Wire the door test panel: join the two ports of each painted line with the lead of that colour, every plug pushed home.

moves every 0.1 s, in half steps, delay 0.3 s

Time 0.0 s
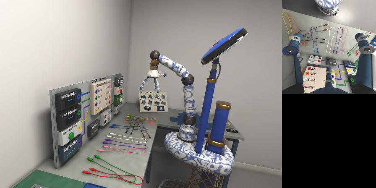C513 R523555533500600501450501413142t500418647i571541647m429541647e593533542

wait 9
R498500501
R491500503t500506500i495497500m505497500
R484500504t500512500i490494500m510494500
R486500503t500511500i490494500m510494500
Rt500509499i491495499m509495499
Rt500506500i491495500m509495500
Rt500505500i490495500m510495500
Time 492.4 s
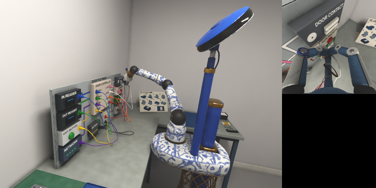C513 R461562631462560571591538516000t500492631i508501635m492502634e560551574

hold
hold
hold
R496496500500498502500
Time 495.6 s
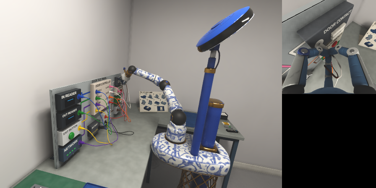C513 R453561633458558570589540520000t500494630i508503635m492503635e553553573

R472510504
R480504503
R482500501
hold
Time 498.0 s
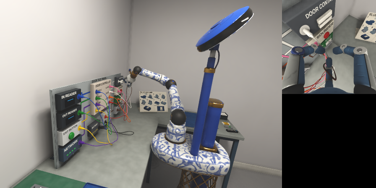C513 R471566629464565567591541509025t500480633i516510632m481511632e570551575

R542550508478518501500e515522513
R538552508478518501500e513526515
R536554506478520501500
R534556506478520501500
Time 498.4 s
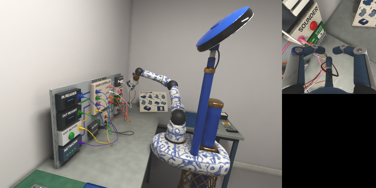C513 R481577630474576560591540488023t500480633i516510632m483510633e574555577

R532558506478518501500
R530560506478518503500
R526560505478520503500
R524560505478520503500
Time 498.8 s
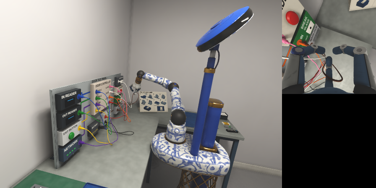C513 R489590632481584550587538469023t500480633i516510632m483510633e577560579

R522562505478518505500e509540518
R518564505478518505500
R514566503478518505500
R510566501480520507500
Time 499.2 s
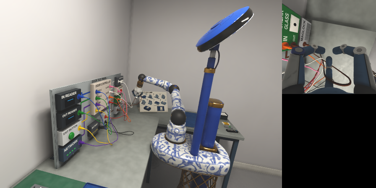C513 R495603633484591538580534451023t500480633i516510632m483510633e580566582

R508564502480518507500
R504560502482516507500
R500552502486512505500
R500536502492508502500
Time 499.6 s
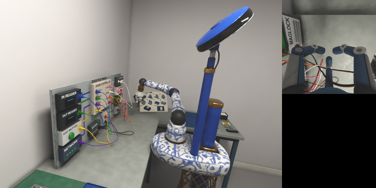C513 R498616633484595527572530437023t500480633i516510632m483510633e581572585

R500520500
R500508500
R500502500
hold
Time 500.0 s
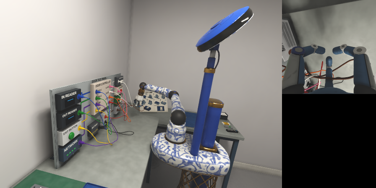C513 R498627634483597519564525428023t500480633i516510632m483510633e581579586

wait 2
Rt500497500i503502500m497501500
Rt500491500i508505500m492504500
Rt500487502i513507503m488507502
Rt500486506i516509509m485509508
Rt500483513i514508512m486508512
